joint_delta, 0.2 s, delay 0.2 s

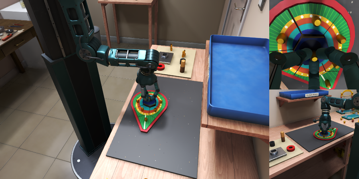R joints -36 -4 93 23 -107 54, 281 170 52, 19 -4 -98, 95 -25 19, 9, tips 0 -13 151, 11 6 151, -11 6 152. Torso joints 836. Base. Camera 763 -339 723, -57 49 -66, 69 72 -6

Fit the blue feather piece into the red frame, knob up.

R504507471502515494491t500511494i486491491m515492491 B500500500
